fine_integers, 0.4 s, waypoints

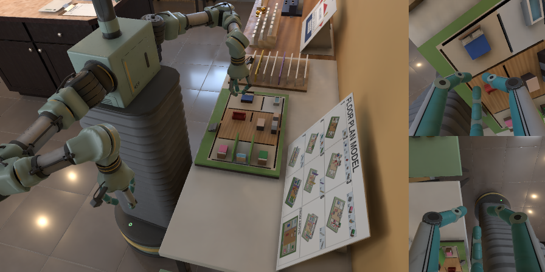R 280 -432 210, 0 0 -100, -91 42 0, 44, tips 0 -30 147, 26 15 147, -26 15 147. L 393 282 109, 3 0 -100, 99 12 3, 23, tips 0 20 147, 17 -10 147, -17 -10 147. Base. Camera 726 -774 928, -32 64 -70, 92 38 -8
27993,-43192,20999,16920,-26455,-75,4354,0,-2997,14673,2558,1477,14692,-2573,1504,14679,39266,28224,10933,20724,23353,343,2293,0,1966,14659,1677,-971,14681,-1672,-974,14687,0,0,0

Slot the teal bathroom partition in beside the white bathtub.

27997,-43158,21010,16918,-26443,-55,4274,0,-3006,14671,2542,1494,14685,-2557,1475,14672,35219,43699,10921,20865,23156,442,2309,0,1957,14659,1710,-976,14607,-1655,-976,14691,4,7,1
